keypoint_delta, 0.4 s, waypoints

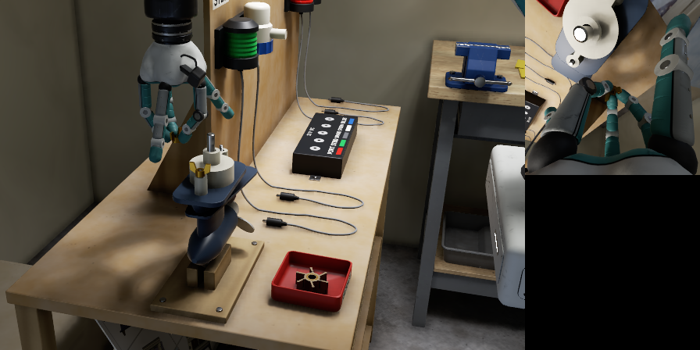R -130 380 976, 0 100 0, -89 0 46, 11, tips 0 -13 146, 101 -33 139, 8 11 147, -8 10 147, -105 -34 136. Base. Camera 606, 1 42 91, 100 -2 0

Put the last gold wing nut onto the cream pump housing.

R547477488487501501512500501t500504499i505498496m498497498r501496498l499499498 B500500500
